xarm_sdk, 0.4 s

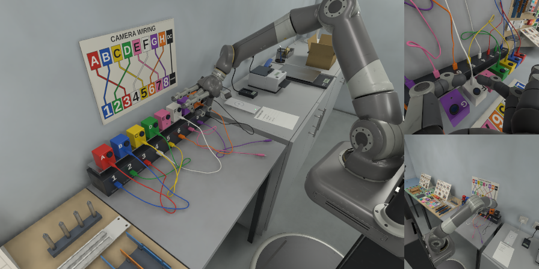R 665 173 1023, 6 67 -74, -12 74 66, 21, tips 0 -23 158, 30 125 157, 0 21 160, -30 124 157. Base. Camera 1 725 1558, 59 -54 -60, -67 -75 1
arm.set_servo_cartesian([665.1, 172.7, 1023.3, 138.2, 7.1, -177.4])
arm.set_gripper_position(115)
arm.move_thumb(0.0, -23.1, 157.5)
arm.move_index(30.3, 124.8, 156.8)
arm.move_middle(0.0, 20.7, 160.1)
arm.move_ring(-30.3, 124.4, 157.2)
base.move(0.0, 0.0, 0.0)

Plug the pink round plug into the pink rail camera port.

arm.set_servo_cartesian([609.4, 145.5, 1023.8, 159.9, 7.4, -189.4])
arm.set_gripper_position(118)
arm.move_thumb(0.0, -23.7, 157.7)
arm.move_index(30.3, 125.1, 157.1)
arm.move_middle(0.0, 20.7, 160.2)
arm.move_ring(-30.3, 124.7, 156.9)
